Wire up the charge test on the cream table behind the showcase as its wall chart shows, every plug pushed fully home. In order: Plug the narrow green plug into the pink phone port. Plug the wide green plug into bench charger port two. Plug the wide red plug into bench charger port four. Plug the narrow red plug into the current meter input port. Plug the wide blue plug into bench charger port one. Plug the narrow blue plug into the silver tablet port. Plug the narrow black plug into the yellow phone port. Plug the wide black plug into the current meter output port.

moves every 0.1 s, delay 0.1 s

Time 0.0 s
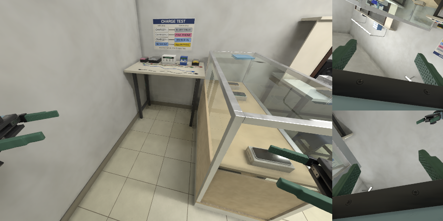C537 R570568288415507553447480418110e636588190 L423555310590507544456512589110e383601228

hold
R500498500 L500498500
R500494500e498499501 L500494500e496491497
R500488500e497496501 L500488500e494484495
R500484500e497491501 L500483500e495479495
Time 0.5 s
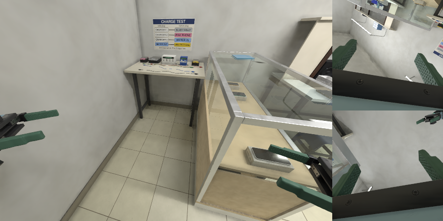C537 R570567289415507553447480418110e636590190 L423554310590507544456512589110e382601228

R500480500500500500500e498487502 L500480499e495476496
R500475500501500500500e500484503 L500475500501500500500e494474497
R500474500e501483503 L500474500e494474498
R500477500e500483502 L500477500e496476498
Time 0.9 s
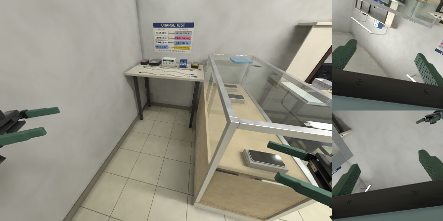C537 R570566291416507553447480418110e635593194 L424553312590507544456511589110e379599229

R500480500e499483501 L500479500e498477498
R500480500e499483501 L500479500e499478498
R500478499e499482501 L499478500e499477498
R500477499e499482501 L499478500e498476498
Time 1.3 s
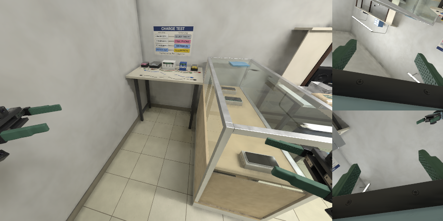C537 R570566294415507553447480418110e635595198 L423552315590506544456511589110e378598231

R500479500e499482500 L500480499e499477497
R500479500501500500500e499481500 L501479499501500500500e500477497
R501478500e499481500 L500477500e500475497
R501479500e499481500 L500478500e499475497
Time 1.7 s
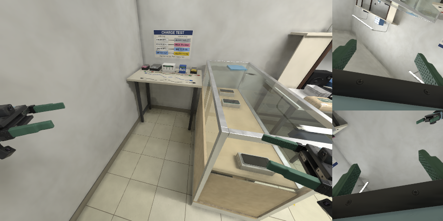C537 R570566298415506553447481417110e634597202 L423553319590506544456510589110e377598234

R500479500e499481500 L500479500e500476497
R500478499e499480500 L500479499e500475497
R500479499e499480499 L500479499e501475496
R500480500e499480499 L500480500e500475496
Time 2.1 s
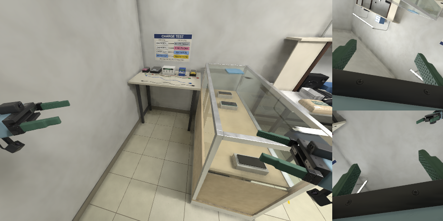C537 R570567304415506553447481417110e634599208 L423554325590506544456510589110e377598239

R500480500e499481500 L500481500e500474496
R501482500e499481499 L499482500e501474495
R501486500e498482498 L500486501e502476494
R500490501499500500500e498484497 L500490501e503478494
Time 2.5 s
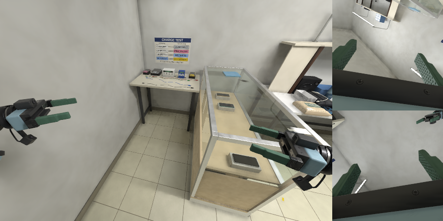C537 R570570313415506553447481417110e633602217 L423557334590506544456510589110e378598246

R500496501498501500500e499489498 L500497501498500501500e501485495
R500501502 L500503502e498492497
R500503501499500500500 L500505502
hold
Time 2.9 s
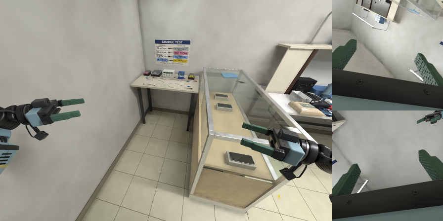C537 R569575320416507553447479418110e632602223 L423562341590507543456512589110e378596251

hold
hold
R500501501499501502500 L502501500499499497500
R500504502497502505500 L503505500497498494500
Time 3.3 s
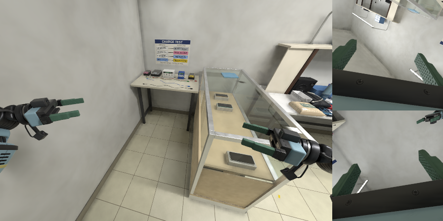C537 R569574320416507553447479418110e632602223 L423561341590507544456512589110e378596251

R499509504495503509500 L506511500495496491500
R498512505493504512500 L508514500493495488500
R498514505492505514500 L509518501492494485500
R499514506492506515500 L509518501492494484500
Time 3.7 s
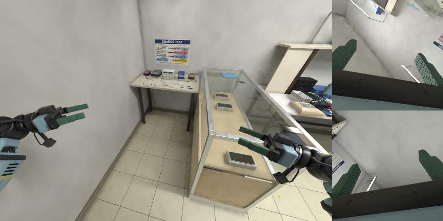C537 R569579322418500557447464423110e629606221 L426567341587497549454527584110e381602246

R498516506491506515500 L508519500491494485500
R498515505491506515500 L507518499491493485500
R498515505492506515500 L508518499491493485500
R498514505492506515500 L508518500491493485500
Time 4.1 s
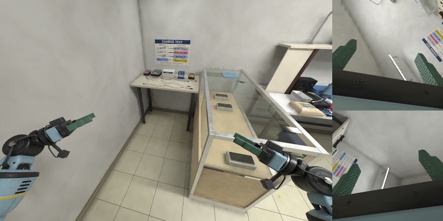C537 R568585324425490565451442435110e622612216 L430575341579484559455549574110e388611239

R498513505492506515500 L507518500491493485500
R498513505492507515500 L507518499491493485500
R498513504492507514500 L507517499491493486500
R498513504492506514500 L507517498491493486500
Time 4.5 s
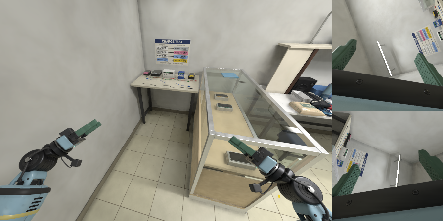C537 R567591326435482574461424448110e614617212 L433583341568476569461569561110e396618230

R498512504492507515500 L507517499491492485500
R498512504491507515500 L507516499491492485500
R498511504492507515500 L506515499491492486500
R499511504492507515500 L506516499491492486500
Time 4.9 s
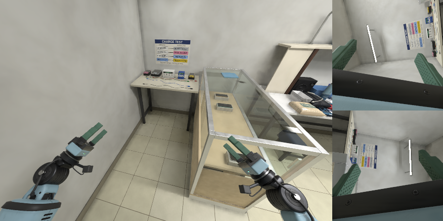C537 R566597328447480582475411462110e609620208 L436590341553473580472584547110e403623223

R499511504492508514500 L506515498491492486500
R498511503492508514500 L506515498490492486500
R499510503492507514500 L506514499491493486500
R499510504492507514500 L505514499491493485500
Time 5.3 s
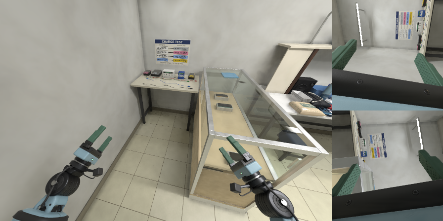C537 R565601330462480590492403475110e606621206 L438597340537476589487594531110e405624217

R499510504492508514500 L505513499491492485500
R499510503491508515500 L505513499490492486500
R499510502491507514500 L505513499490492487500
R499510502492508514500 L505514499490492486500
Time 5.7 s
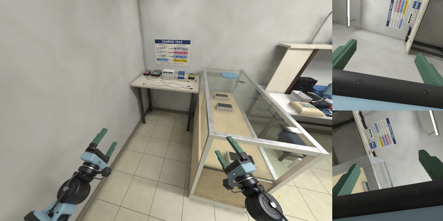C537 R565606331476486596512401488110e610619208 L440603340522482596506598517110e401621215

R499510503492508514500e498503507 L505514499491492486500
R499510502491507514500e499502508 L505513499491493486500
R499510502491507514500 L506512499490493486500
R498510502491508514500 L505513499490492486500
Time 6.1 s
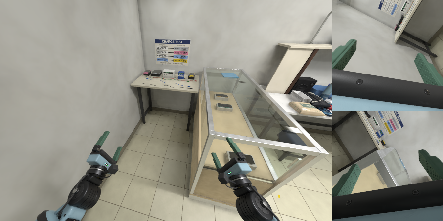C537 R564610332489495599532405499110e609620211 L443609340508493599527596504110e402622217

R498509501490508513500 L504513500490492486500
R498509501490507513500 L505513500490493486500
R498510501490507513500 L505512499490493486500
R498510501490508514500 L505512499489493486500
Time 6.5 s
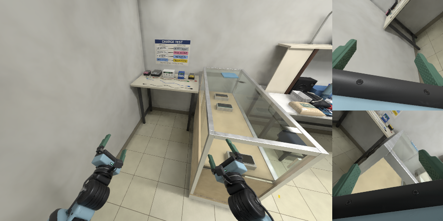C537 R563614333500509600551415508110e604623214 L445615339497508600547588494110e408625219

R498509501490508514500 L505512499489492486500
R497510501490507513500 L505511500490492486500
R497510500490507513500 L505511500490493486500e517506508
R497510500490508513500 L504511499490493486500e516505509
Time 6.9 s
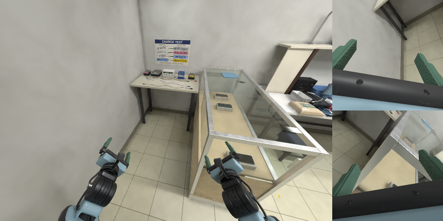C537 R562618334508526596569429513110e597627217 L447620339489526596566574488110e417629221

R497509501489508513500 L504511499489492486500
R497509502489507513500 L504511499489492486500
R497509502489507512500 L504510499490493486500
R497509501489508513500 L504509499489493486500
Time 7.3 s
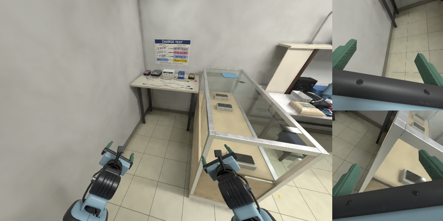C537 R561622334511543590583446515110e588630221 L449625339486543589582556485110e425631225

R496508501489508513500 L503509499489492486500
R496508502489507513500 L503508499489492486500
R496508503489507513500 L504507498489493486500
R496508503490507513500 L504506498490493487500
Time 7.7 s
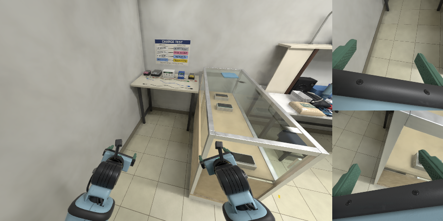C537 R559626335511560579593467513110e578632228 L450629338488560579593534488110e434632230

R495508504490507513500 L503506498490492487500
R494507504490507513500 L503505497489492486500
R493507503490507513500 L503503497489493486500
R494507503491506512500 L503503498491494488500
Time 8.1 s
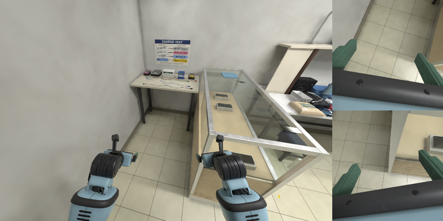C537 R557630336505573568599487506110e570632235 L452631337494573568599512495110e442632235

R495505503493504509500 L502502498493495491500
R497503501495503506500 L501501498495497494500
R499502500
hold
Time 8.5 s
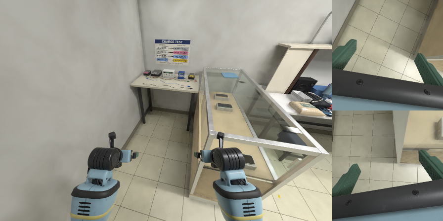C537 R555632337499580560600500501110e564631241 L453632336500580560600500500110e447631239

hold
hold
B501503499
B502507498
B503512497
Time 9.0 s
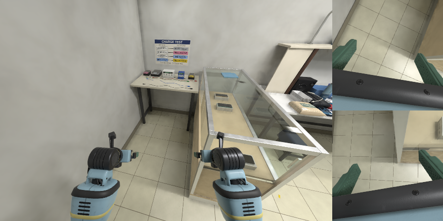C537 R555632337499580561600500501110e564631241 L452632336500580560600500500110e446631240

B505518495
B506523494
B507526493
B508529492
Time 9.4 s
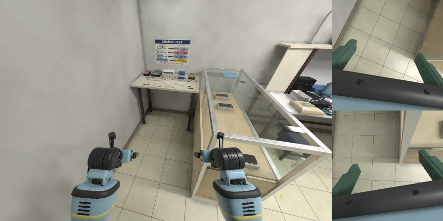C537 R555632337499580561600500501110e565631241 L452632336500580560600500500110e448631239

R499500500 B509532491
B509534491
B510536491
B510536490
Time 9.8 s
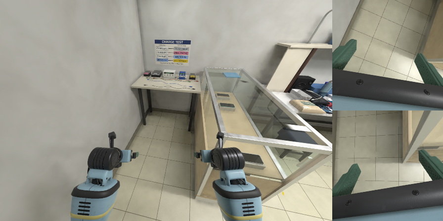C537 R555632337499580561600500501110e566631240 L452632336500580560600500500110e448631239

B510535490
B509535490
B509533491
B508531492
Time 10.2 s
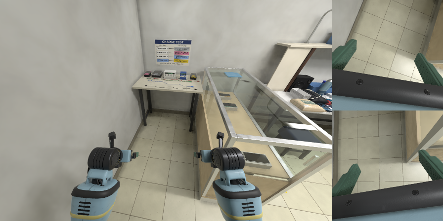C537 R555632337499580560600500501110e566631240 L452632336500580560600500500110e448631239

B507527493
B507524494
B506520494
B504515496
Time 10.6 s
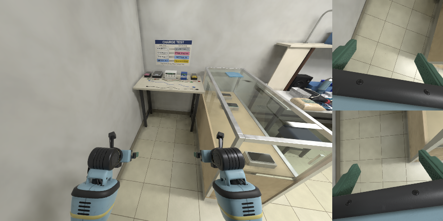C537 R555632337500580561600500501110e565631241 L453632336500580560600500500110e448631239

B502510497
B501505499
B502501499
B506500500
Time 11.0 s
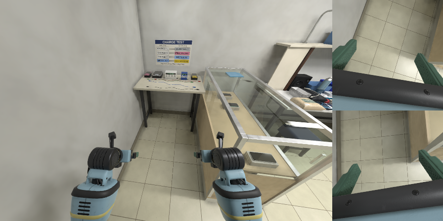C537 R555632337500580561600500501110e564631241 L453632336500580560600500500110e447631240

B511501499
B517502499
B523502498
B529503498
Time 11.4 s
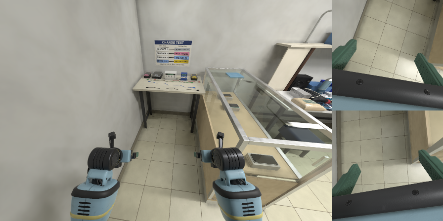C537 R555632337500580561600500501110e564631240 L453632336500580561600500500110e447631239

B534503497
B538503497
B543504496
B548504496
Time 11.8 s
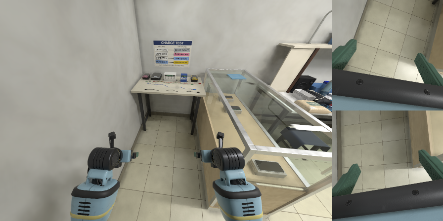C537 R555632337499580561600500501110e564631239 L453632336500580560600500500110e447631237

B552504496
B555504495
B559505495
B562505495
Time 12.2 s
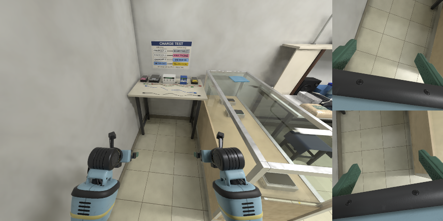C537 R555632337499580561600500501110e564631238 L453632336500580560600500500110e447631236

B565505495
B567505494
B569506494
B571506494
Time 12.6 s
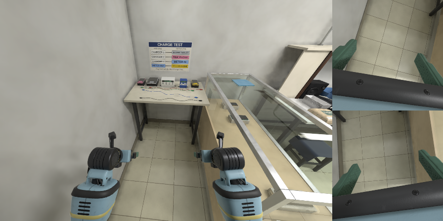C537 R555632337499580561600500501110e564631237 L452632336500580560600500500110e447631236

B572506494
B572506494
B572505494
B572505494
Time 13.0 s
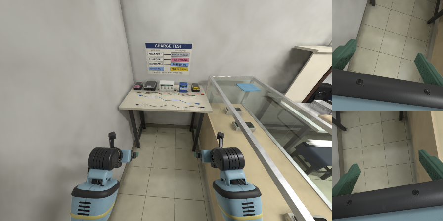C537 R555632337500580560600500501110e564631237 L453632336500580560600500500110e447631235

B571506494
B571506494
B569506495
B567505495
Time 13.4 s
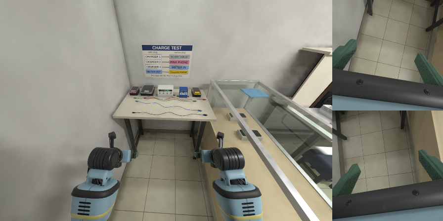C537 R555632337500580560600500501110e564631237 L453632336500580560600500500110e447631235

B564505495
B561505495
B558505495
B554504495
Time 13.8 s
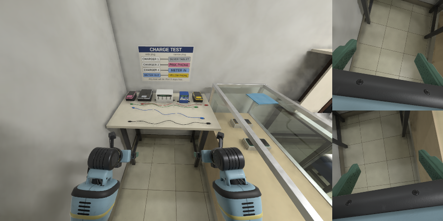C537 R555632337499580560600500501110e564631237 L453632336500580560600500500110e447631236

B550504496
B545504496
B540503496
R500499499 B536503497
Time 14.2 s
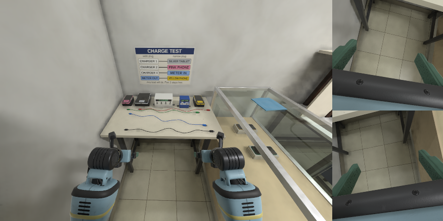C537 R555632337499580560600500501110e564631238 L453632336500580560600500500110e447631237

B532503498
B526502498
B520501498
B515501499
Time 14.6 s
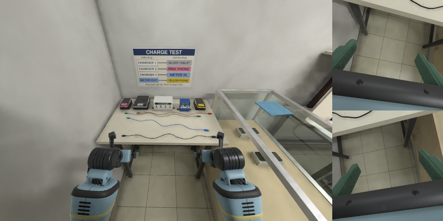C537 R555632337500580560600500501110e564631239 L453632336500580560600500500110e447631238

B510501499
hold
hold
hold
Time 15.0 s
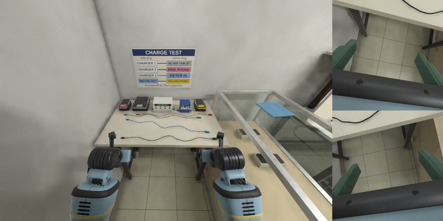C537 R555632337500580560600500501110e564631240 L453632336500580560600500500110e447631239

hold
hold
hold
hold
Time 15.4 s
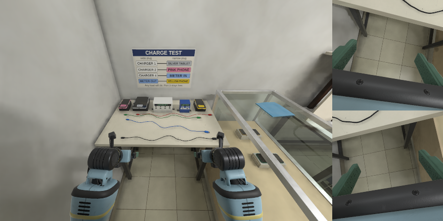C537 R555632337500580561600500501110e564631241 L453632336500580560600500500110e447631239

hold
B502500500
B509500500
B519501500
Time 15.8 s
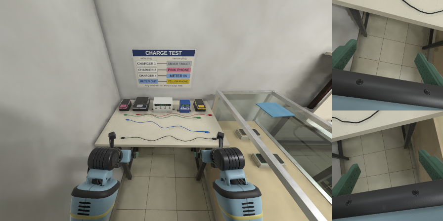C537 R555632337500580561600500501110e564631241 L453632336500580560600500500110e447631240

B530502501
B539502501
B547503501
B554503500
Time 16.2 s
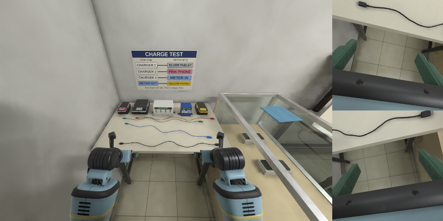C537 R555632337500580561600500501110e564631239 L453632336500580561600500500110e447631237

B560503500
B563503501
B565504501
B566504501
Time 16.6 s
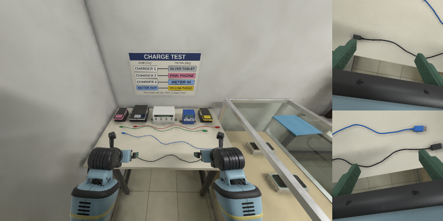C537 R555632337499580560600500501110e564631237 L452632336500580560600500500110e447631236

B566504501
B564504501
B560503501
B555503501
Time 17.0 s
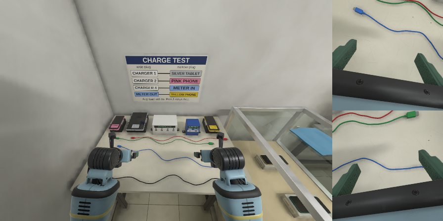C537 R555632337500580560600500501110e564631237 L453632336500580560600500500110e447631236

B547503501
B540502500
B532501500
B522501500
